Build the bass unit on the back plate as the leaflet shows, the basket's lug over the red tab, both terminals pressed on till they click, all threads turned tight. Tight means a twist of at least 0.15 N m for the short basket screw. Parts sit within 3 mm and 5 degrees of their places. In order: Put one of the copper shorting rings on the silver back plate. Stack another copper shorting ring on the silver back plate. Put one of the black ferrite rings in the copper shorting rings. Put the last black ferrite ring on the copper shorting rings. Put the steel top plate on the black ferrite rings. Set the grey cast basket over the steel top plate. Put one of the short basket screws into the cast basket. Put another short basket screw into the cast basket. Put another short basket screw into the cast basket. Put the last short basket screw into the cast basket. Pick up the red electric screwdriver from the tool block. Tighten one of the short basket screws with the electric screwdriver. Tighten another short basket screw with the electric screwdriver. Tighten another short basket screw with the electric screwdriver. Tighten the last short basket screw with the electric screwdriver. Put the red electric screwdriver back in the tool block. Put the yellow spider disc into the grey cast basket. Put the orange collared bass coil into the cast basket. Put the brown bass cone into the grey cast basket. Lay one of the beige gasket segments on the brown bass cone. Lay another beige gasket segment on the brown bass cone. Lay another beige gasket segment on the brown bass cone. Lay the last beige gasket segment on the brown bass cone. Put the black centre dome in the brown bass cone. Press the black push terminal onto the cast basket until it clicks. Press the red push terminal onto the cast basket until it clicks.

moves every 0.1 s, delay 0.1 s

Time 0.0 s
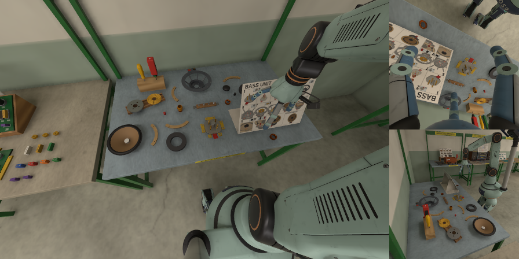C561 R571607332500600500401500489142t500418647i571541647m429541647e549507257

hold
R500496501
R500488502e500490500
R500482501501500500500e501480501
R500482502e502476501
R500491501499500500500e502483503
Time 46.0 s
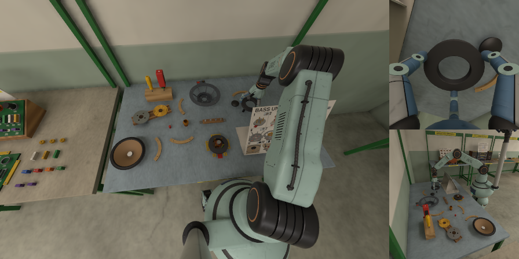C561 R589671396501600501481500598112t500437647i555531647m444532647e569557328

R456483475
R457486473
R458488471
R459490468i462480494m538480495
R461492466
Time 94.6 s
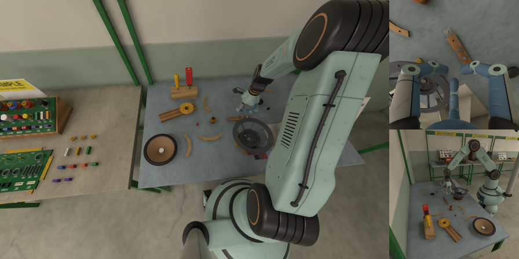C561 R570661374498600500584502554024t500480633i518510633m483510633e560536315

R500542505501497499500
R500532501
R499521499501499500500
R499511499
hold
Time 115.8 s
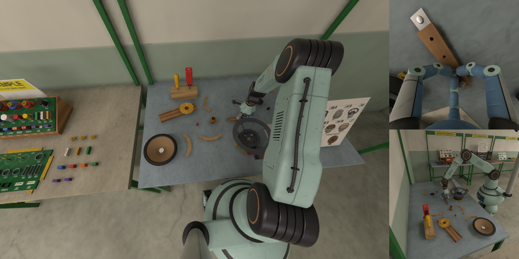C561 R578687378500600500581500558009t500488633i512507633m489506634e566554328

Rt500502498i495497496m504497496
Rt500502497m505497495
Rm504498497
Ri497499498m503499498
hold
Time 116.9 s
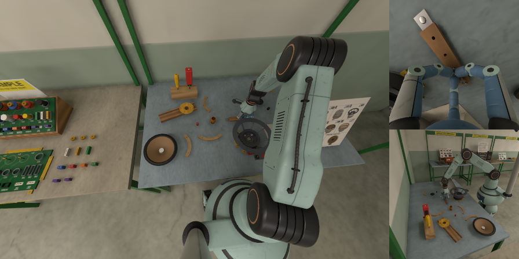C561 R578682378500600500581500558006t500489631i510506631m491505631e565550325

R500453494498511500500
R499451486497515500500
R498453478497517500500i498498499m502499499
R497460468497518500500i497499498m503499498
R497469459496518500500
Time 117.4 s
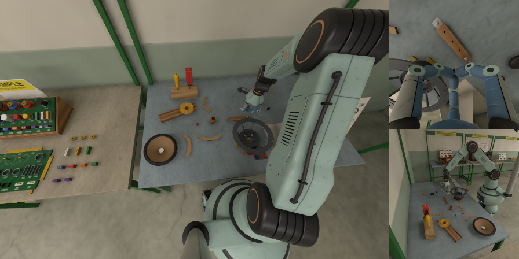C561 R577657371500600497593501537006t500489631i510505631m491505631e562532310

R496480452496519501500i497499498
R496491448496519502500
R496503447496518502500
R496512448497518501500
R496519453497516501500
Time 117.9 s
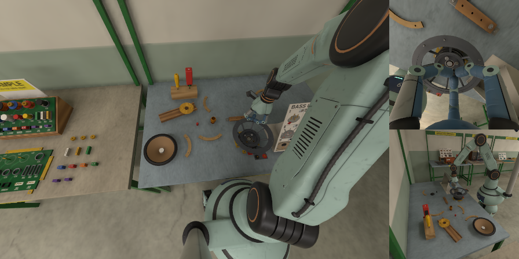C561 R575651344495600493600505503005t500489631i510505631m491505631e561520296

R497524461497513501500
R498528476498509501500
R499530489499505501500
R500531497
R500529499
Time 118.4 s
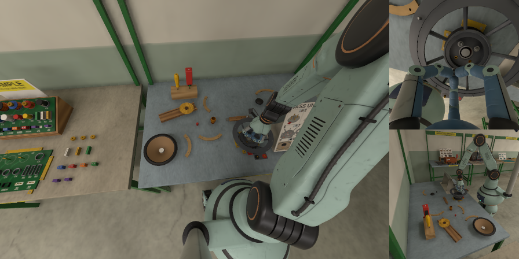C561 R574666329492599491599506484005t500489631i510505631m491505631e565526303

R500521500
R500512500
R500507500
R500506500
hold
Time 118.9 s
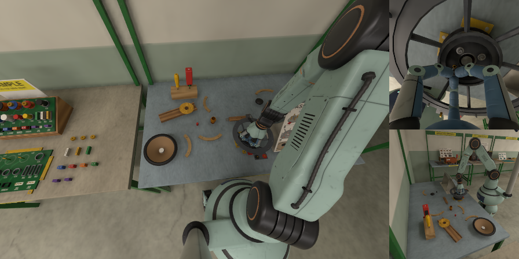C561 R574674329492599490599506485005t500489631i510505631m491505631e567531308

R500501500
hold
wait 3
R500501500
R500502500
R500502500
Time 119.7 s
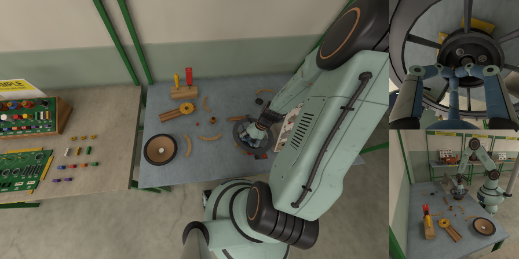C561 R574675329492599491599506485005t500489631i510505631m491505631e567531308

R500502500
R500502500
hold
R500500500
hold
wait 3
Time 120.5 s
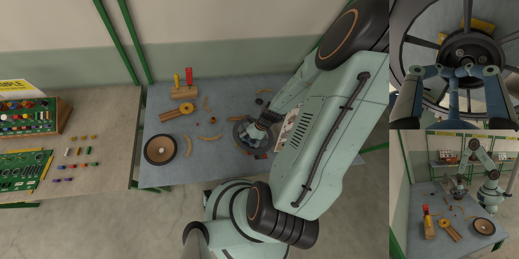C561 R574676329492599491599506485005t500489631i510505631m491505631e568532309

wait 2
Rt500499501i499500500m500500499
Rt500496501i503502501m497502501
Rt500495502i504503502m495503502
Rt500495502i505503502m495503502
Rt500498501i503502501m495503502
Rt500499500
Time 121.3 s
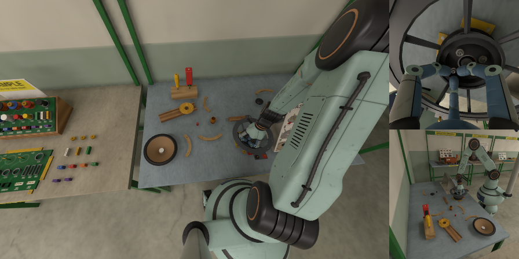C561 R574676329492599491599506485015t500484633i514508633m487507632e568532309

Rt500499500m497502501
hold
Rm498502501
hold
R500498499
R500488499
R500477500m499500500
R500466500m501499500
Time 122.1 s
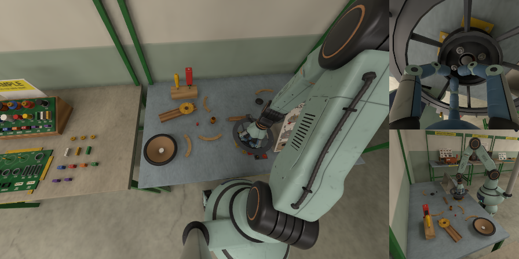C561 R574672329492599491599506484018t500484633i514508633m485509633e567530307

R501461502500499500500t500496500i503502500m498501500
R502465507500496499500
R504472515501492499500t500497500
R507479527501489499500
R510486538501486499500
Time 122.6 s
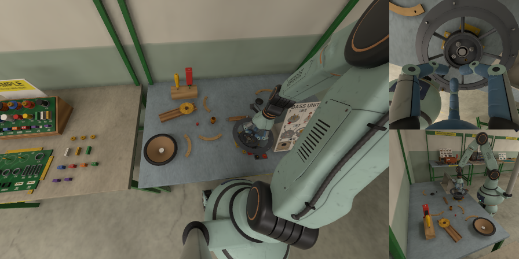C561 R576654335495600492600505495024t500480633i517510633m483510633e562520295

R512494546502483499500m500500499
R512502549503482499500
R512508549503481499500
R512513547503480499500
R512519546504480499500
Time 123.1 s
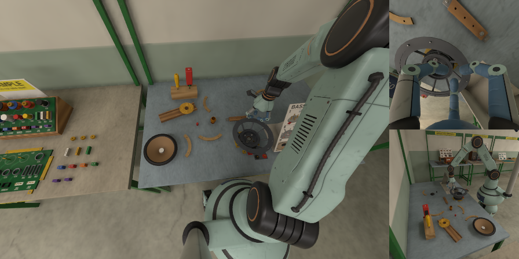C561 R582654359498600494596503526024t500480633i517510633m483510632e564527304

R511525542504482499500
R510532535504483500500
R507536527503486500500
R504537516503490500500
R502536507502494500500
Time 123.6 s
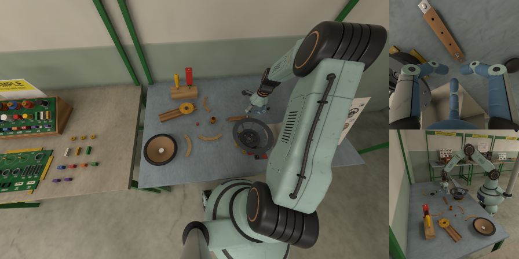C561 R587670378500600498584501555024t500480633i517510633m483510632e568543320

R501528502502497500500
R500519500
hold
hold
hold
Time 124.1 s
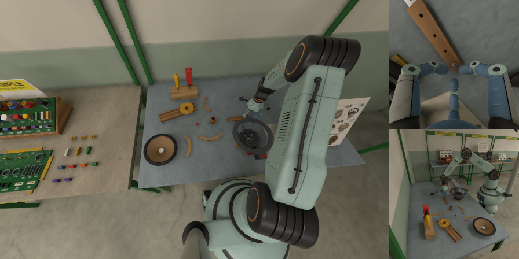C561 R587681379500600500581500558024t500480633i517510633m483510632e570552325

R500501500
R500503500
R499510500
R499515500
R500514500
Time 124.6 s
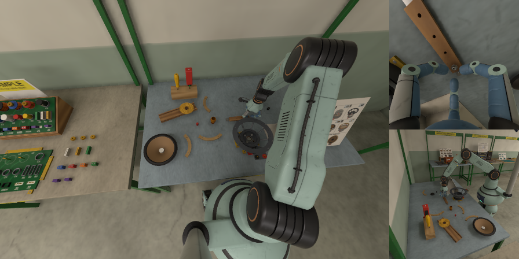C561 R587684379500600500581500558024t500480633i517510633m483510632e570553326

R500509500
R500504500
R500501500
Rt500503500i498498500m502499500
Rt500505500i495497500m504498500
Rt500505500
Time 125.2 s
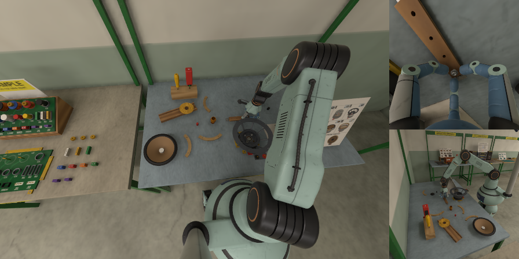C561 R587687379500600500581500558022t500481633i516509633m483510632e571556327

Rt500504500i495497500m504498500
Rt500504500i495497499m504497500
Rt500504500i495497499m504497500
Rt500499500i495497500m504497500
Rt500500499i499499499m502499499
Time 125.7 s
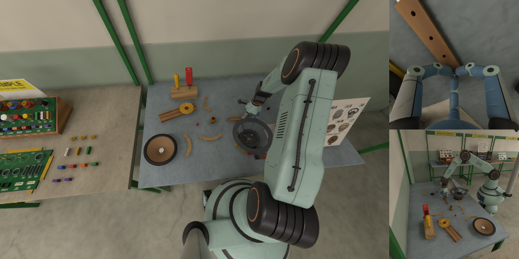C561 R587687379500600501581500558009t500487633i510506633m488507633e571556327

Rt500503497i497498496m504498496
hold
Rt500504498i496498497m504498497
Rt500503499i497499499
hold
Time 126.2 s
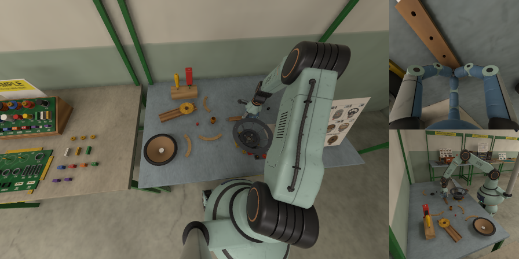C561 R587687379500600501581500558007t500488632i509504630m489506632e571556327

hold
R500498500i498499500m504497497
R500494500
R500484500
R500474499499499500500
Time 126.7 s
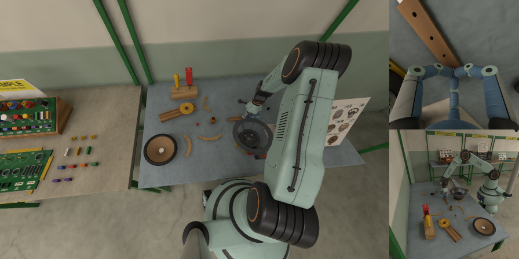C561 R587685379500600500581500558006t500489632i508504632m490506632e570554326

R498463499499494499500
R497456497498488499500
R499455487497485500500
R501458474496483500500
R502466463496481499500
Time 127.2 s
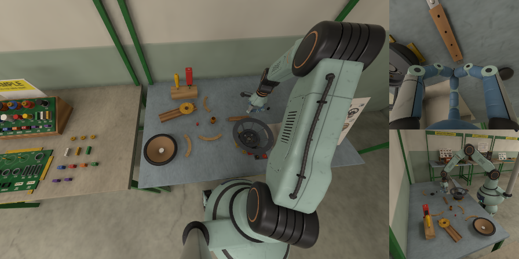C561 R586663375501600498569501572006t500489632i508504632m490506632e567538315

R501475455497479499500
R500486450496479499500
R499495448496480498500
R497504448497481498500
R494511449497482498500
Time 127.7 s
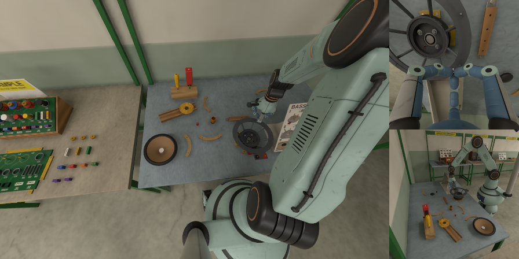C561 R586654349506600494537503593005t500489632i508504632m490506632e564524300

R492515457497485498500t500503499i498499499m503496498
R492516467498488499500
R494518480498493500500
R497521490499497500500i496498498m504498498
R499526496
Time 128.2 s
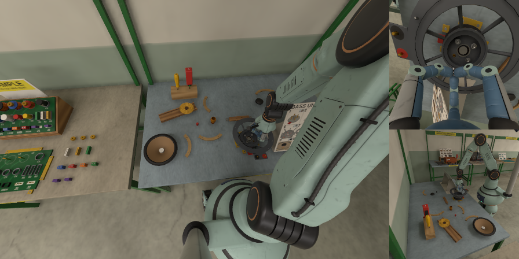C561 R583663331509599492516506598005t500489632i508504632m490505632e564524300

R500528499
R500521500
R500512501
R500507500
R500506500
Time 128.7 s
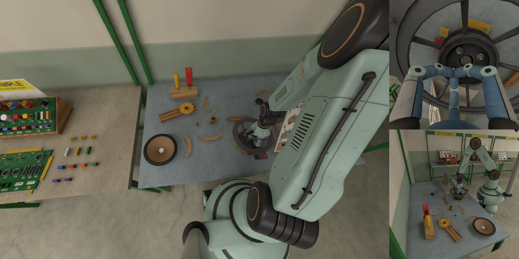C561 R583674330509599492516506599004t500489632i507504632m491506632e566530308

R500503500
R500501500
hold
hold
R501500500
R502501500
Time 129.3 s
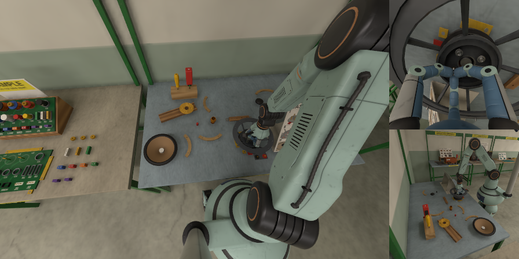C561 R583675330509599492516506599004t500489632i507504632m491506632e566531308

R502502500
R501502500
R500502500
R500503500
hold
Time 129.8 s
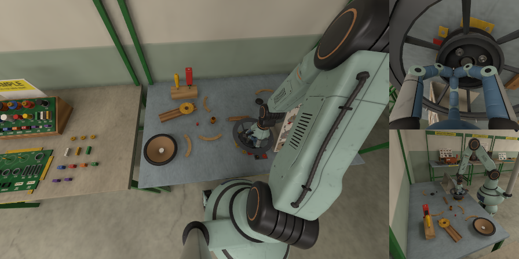C561 R584676330510599492516506599004t500489632i507504632m491505632e567532309

R500500500
hold
hold
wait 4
R501501500
R501502499
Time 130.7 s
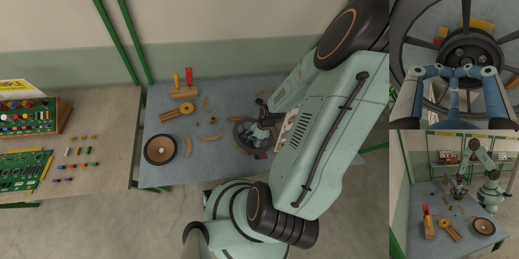C561 R584676330510599492516506599004t500489632i507504632m491505632e567532309

R500500500
hold
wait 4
Rt500503498i496498497
Rt500502499i497499498m503498498
Rt500499500i502501499m500500499
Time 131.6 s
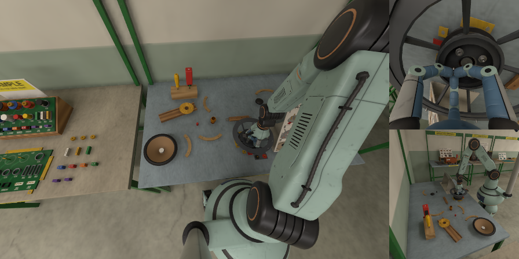C561 R584676330510599492516506599004t500489632i507504632m491506632e567531309

Rt500496500i505503500m496502500
Rt500495500i506504500
Rt500495501i507504501m495503501
Ri505503501m496502501
Ri502501501m498501501
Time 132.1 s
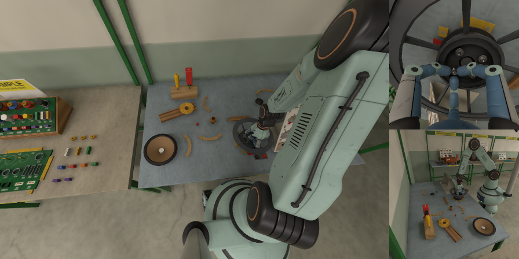C561 R584676330510599492516506599016t500484632i514508632m487508632e567531309

hold
Ri499499500
hold
Rt500500501
Rt500501500
hold
R500495500
R500487500
R500477500
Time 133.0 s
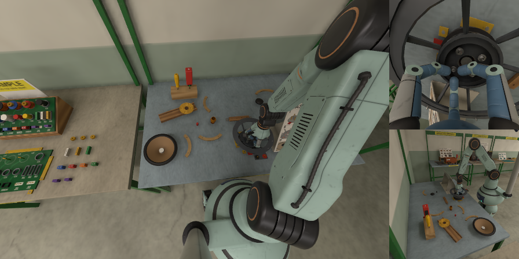C561 R584673330510599492516506599016t500484633i514508633m486508633e566529307

R500469500
R500467500
R501470500
R501476500m501500500
R500483500
